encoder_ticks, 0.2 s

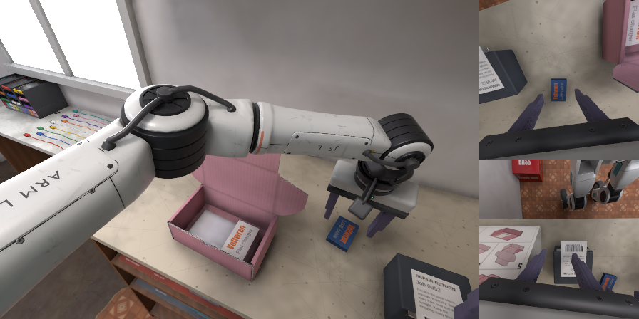R joints 114 78 -115 131 -87 86 -109, 330 -320 119, 0 0 -100, 33 94 -1, 64. L joints 93 -14 -101 60 -92 75 -122, 504 -148 88, 20 -7 -98, 30 95 0, 80. Torso joints 347. Base. Camera 153 19 526, 74 18 -65, 23 -97 0
3345,2934,745,3534,1058,3030,809,64,3104,1891,902,2733,997,2896,661,80,347,0,0,2048

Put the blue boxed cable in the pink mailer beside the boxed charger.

3344,2935,744,3533,1058,3030,807,64,3096,1889,902,2706,984,2863,573,80,347,0,0,2048
